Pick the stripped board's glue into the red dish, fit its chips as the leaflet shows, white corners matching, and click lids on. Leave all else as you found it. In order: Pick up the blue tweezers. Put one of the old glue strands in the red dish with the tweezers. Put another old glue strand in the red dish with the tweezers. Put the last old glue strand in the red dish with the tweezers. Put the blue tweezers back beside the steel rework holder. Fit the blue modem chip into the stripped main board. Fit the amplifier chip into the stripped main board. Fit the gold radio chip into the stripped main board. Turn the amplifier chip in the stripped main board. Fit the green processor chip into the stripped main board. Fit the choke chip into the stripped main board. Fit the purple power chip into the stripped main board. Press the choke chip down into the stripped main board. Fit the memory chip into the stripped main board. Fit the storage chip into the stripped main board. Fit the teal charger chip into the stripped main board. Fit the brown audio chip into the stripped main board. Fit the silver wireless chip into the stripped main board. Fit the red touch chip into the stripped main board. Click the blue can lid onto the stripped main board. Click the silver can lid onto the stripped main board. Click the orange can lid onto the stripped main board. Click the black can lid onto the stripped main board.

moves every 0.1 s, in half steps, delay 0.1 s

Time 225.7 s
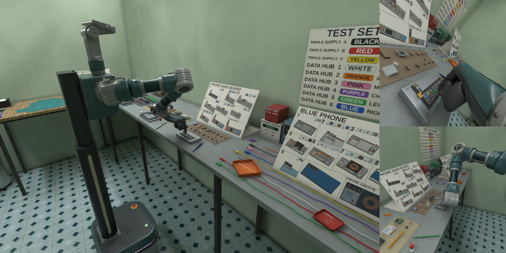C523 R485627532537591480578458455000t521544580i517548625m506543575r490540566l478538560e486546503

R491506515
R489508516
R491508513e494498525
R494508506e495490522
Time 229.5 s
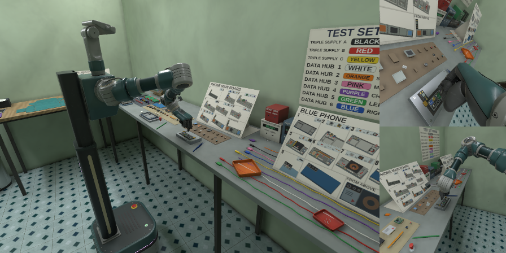C523 R490626537507600500584494446000t521544580i517548625m506543575r490540566l478538560e485537483

hold
hold
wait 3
R499500498
hold
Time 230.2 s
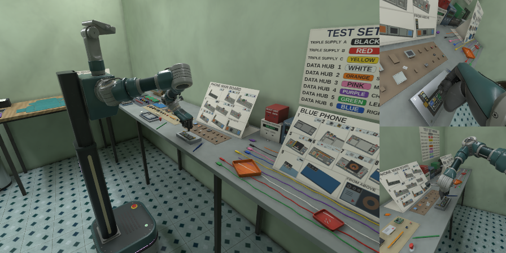C523 R490625537507600500584494446000t521544580i517548625m506543575r490540566l478538560e485537482

hold
hold
R491502496495498492500
R483504492488498484500
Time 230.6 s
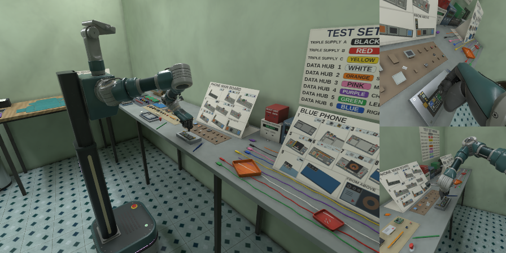C523 R491626536507600500584494446000t521544580i517548625m506543575r490540566l478538560e485537483

R476508489481498477500
R476508489478498472500
R475508490478498469500
R476508489478498469500
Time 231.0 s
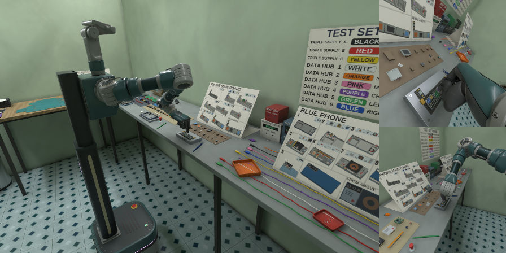C523 R487627534524596488582473450000t521544580i517548625m506543575r490540566l478538560e486541497

R480508491485498476500
R487508494492498486500
R492508495
R496508498
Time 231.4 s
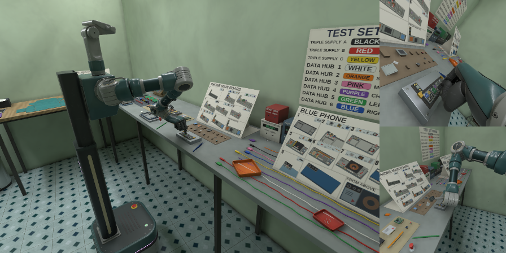C523 R484629532537591480578458454000t521544580i517548625m506543575r490540566l478538560e485545505

R497506499
R498504501
hold
R497500499
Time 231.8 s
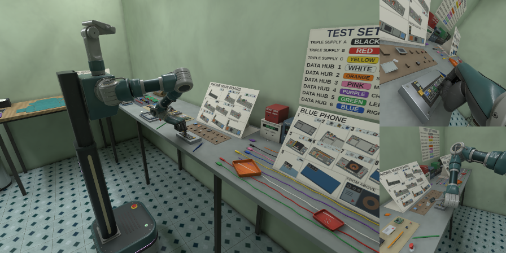C523 R485630532537591480578458454000t521544580i517548625m506543575r490540566l478538560e485546505

R497500499500498500500
R499500498
hold
hold
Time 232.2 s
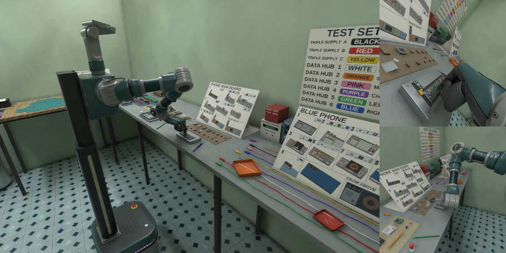C523 R485630531537591480578458455000t521544580i517548625m506543575r490540566l478538560e485545505

R499500498500498500500
hold
hold
R497498499i500501500
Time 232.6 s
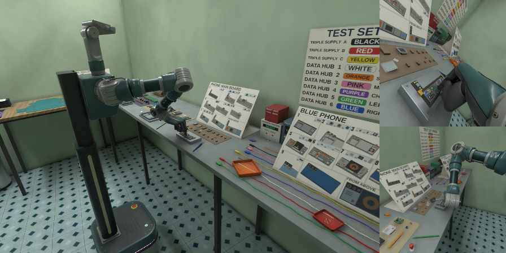C523 R485630531537591480579458455000t521544580i517547624m506543575r490540566l478538560e486545505

R497496499
R498492501
R499486503
R501482502499502498500i500502501
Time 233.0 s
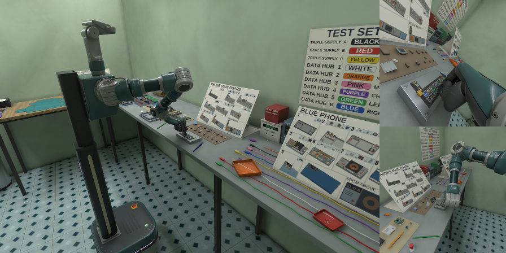C523 R485629531537591480579458455000t521544580i518546624m506543575r490540566l478538560e485544504

hold
R498494501
hold
hold
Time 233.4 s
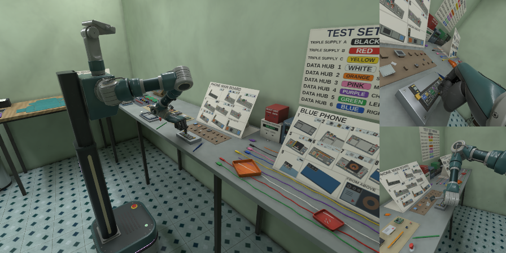C523 R485627531538590480578457455000t521544580i518548624m506543575r490540566l478538560e485543504

hold
R496504500
R494506501
R494506501
R494506501
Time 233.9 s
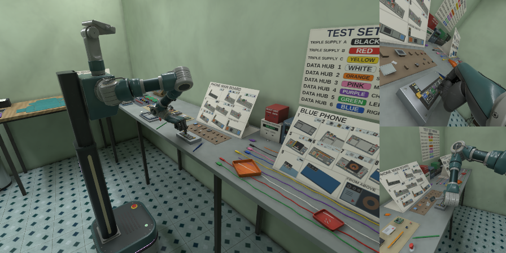C523 R485628531538590479578457455000t521544580i518548624m506543575r490540566l478538560e485544505

R496506500
R497508499
R498506501
hold
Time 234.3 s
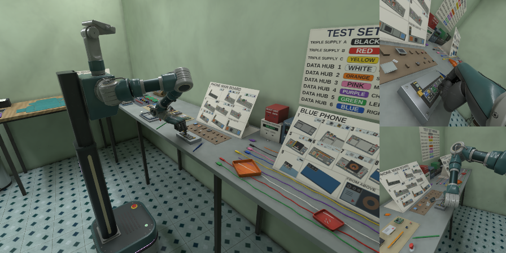C523 R485630531538590479578457455000t521544580i518548624m506543575r490540566l478538560e485545505

hold
R497500499
hold
hold
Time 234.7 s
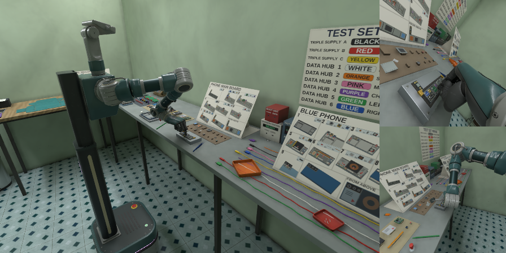C523 R485630531538590479578457455000t521544580i518548625m506543575r490540566l478538560e485545505

R499500498i499500500
hold
hold
hold
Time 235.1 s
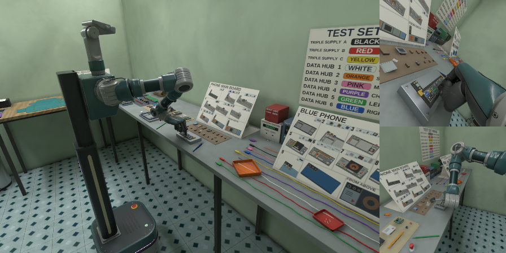C523 R485630531538590480578457455000t521544580i517548624m506543575r490540566l478538560e485545505

Ri500501500
hold
hold
R498498501
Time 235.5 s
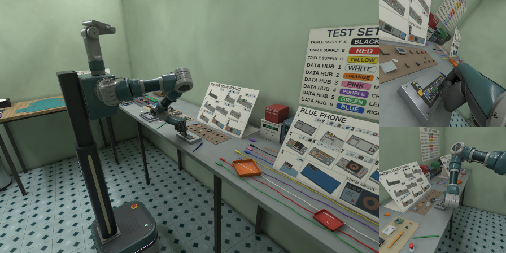C523 R485630531538590480578457455000t521544580i518546624m506543575r490540566l478538560e485545505

hold
Ri499503501
Ri499502501
R499500498i500502501
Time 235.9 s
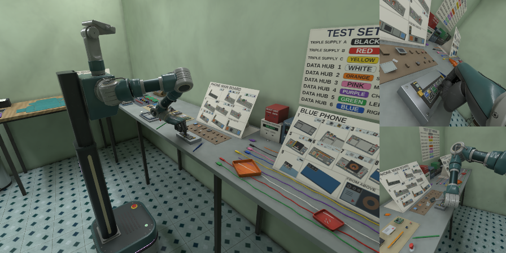C523 R485630531538590480578457455000t521544580i517547624m506543575r490540566l478538560e485545505

hold
hold
hold
R500498500
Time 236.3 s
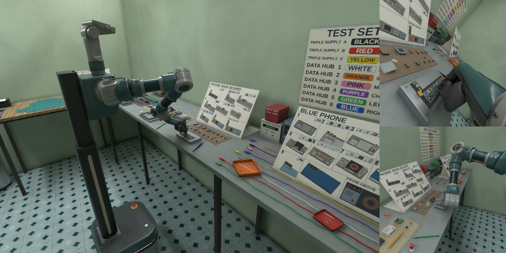C523 R485630531538590480578457455000t521544580i518547624m506543575r490540566l478538560e486545505

Ri499501500
hold
R496500500
Ri500502501
Ri500502501
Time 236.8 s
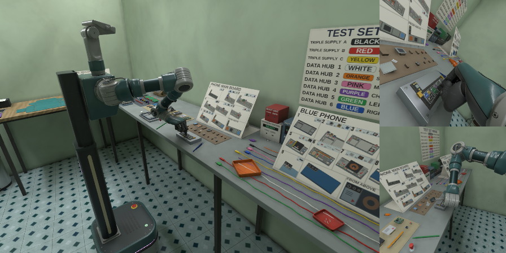C523 R486630531538590480578457455000t521544580i518546624m506543575r490540566l478538560e486545505

hold
R498498501
Ri499501500
R497496502501500502500
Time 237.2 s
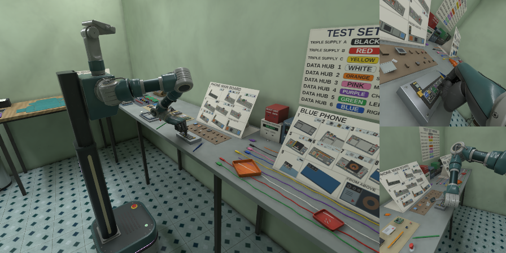C523 R486630531538590480578457455000t521544580i518547624m506543575r490540566l478538560e486545505

R496492500502500503500i500501500
R497488499504502507500
R506486501511502514500i500502501
R514484503518504524500i500502501
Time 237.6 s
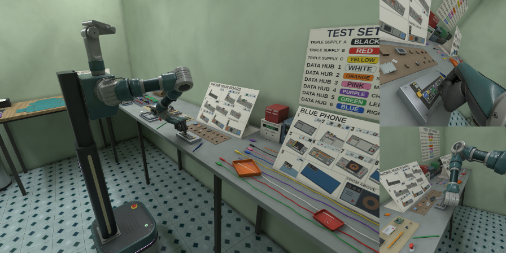C523 R485629531535592481579460454000t521544580i518545624m506543575r490540566l478538560e486544503

R519486504521504529500
R520488506521504529500
R521490508519502526500i499501500e496494418
R521490508517502523500e495510423
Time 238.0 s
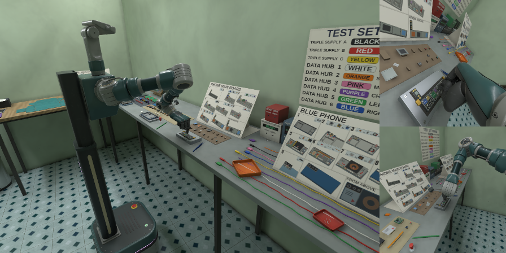C523 R489626532515599494584484448000t521544580i518547624m506543575r490540566l478538560e485538484

R512494504511500514500e495514447
R504498502
Ri500502501
hold
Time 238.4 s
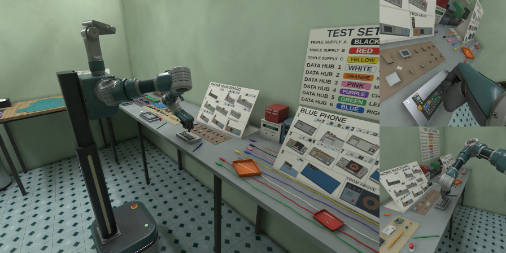C523 R492625533506600500585495447000t521544580i518546624m506543575r490540566l478538560e485540477

hold
Rt500501502i499504501
Rt500499518i498517504
Rt497481538i497538504
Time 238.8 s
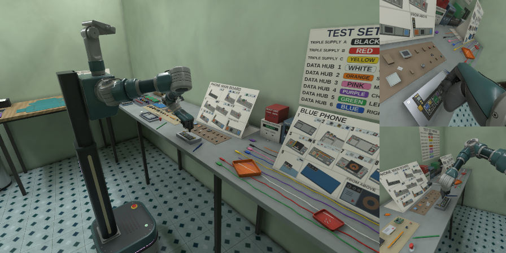C523 R492625533507600500585494447000t521544585i517551625m506543575r490540566l478538560e485540477

Rt495458541i498551500
Rt495448525i500542496l501501499
hold
Rt499480498
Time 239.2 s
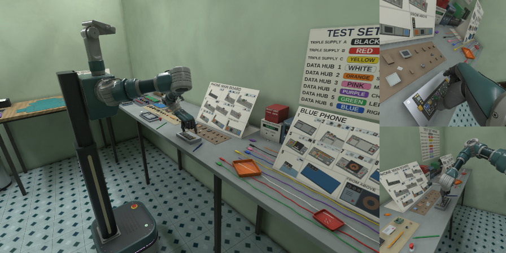C523 R492625533507600500585494447063t515496625i515603625m506543575r490540566l479539559e485540477

Rt500492498i500503499
hold
hold
hold
hold
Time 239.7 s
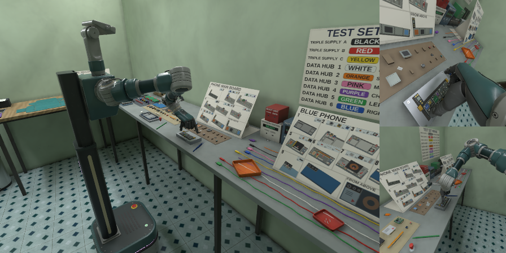C523 R492625533507600500585494447072t515488623i515606624m506543575r490540566l479539559e485540477

R508500497t500511502i500495502
R524502497t500516501i500489501
R552504493t500516498i500489501e497520469
R576504490t500511493i500489498e496526460
R595506486t500511486i500488489e495530458
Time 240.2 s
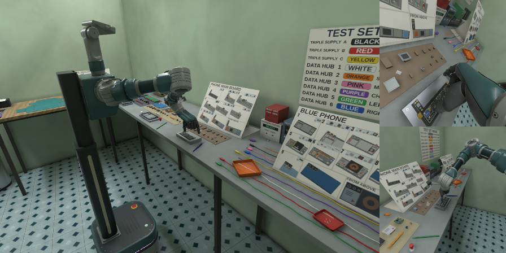C523 R499626532507600500585494447050t515504623i515594625m506543575r490540566l479539559e484543472

R604506485502502499500t500510485i500486483e495526465
R602506486t501511489i501489485
R594504488t501512494i501490492
R573502492t501510498i501490498
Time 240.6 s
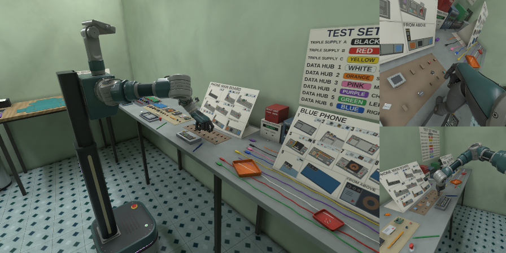C523 R520628529506600500584495446028t516517608i516577608m506543575r490540566l479539559e484546468

R551502494t501511499i501489500
R526500496t501507500i501489500
Ri501495500
Rt501503500i501495500
